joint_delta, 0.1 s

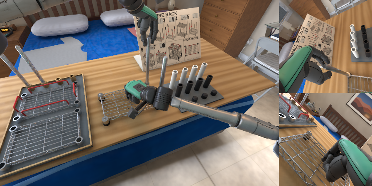R joints 65 28 -82 99 -159 35 -134, 524 99 233, 28 28 -92, 64 66 40, 0, tips 21 44 80, 17 51 125, 6 44 74, -10 40 66, -22 38 60. L joints 111 24 -94 72 91 -60 17, 641 27 446, -1 1 -100, -84 54 1, 18, tips 15 -29 124, 24 -64 126, 6 -60 124, -9 -40 60, -21 -40 54. Torso joints 231. Base. Head 6 39. Camera 142 8 682, 68 8 -73, 10 -100 -1

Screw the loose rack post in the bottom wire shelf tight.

R495494491481503497496500t500500500i500499499m500500500r500500500l500500500 L550466430530398450825504t500502500i500498499m500495500r500500504l501501502 B500500500
